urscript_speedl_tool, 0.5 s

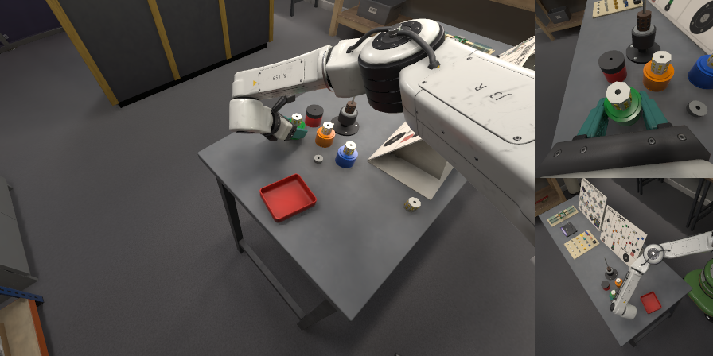R 87 505 559, 62 60 51, 63 0 -77, 55. Base. Head -36 54. Camera 545, 0 81 59, 100 0 0

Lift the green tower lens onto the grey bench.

speedl(in_tool([-0.024, 0.000, 0.018, -0.01, 0.00, 0.01]), a=5)
rq_move(128)
set_base([0.000, 0.000, 0.000])
set_head([0.00, 0.00])
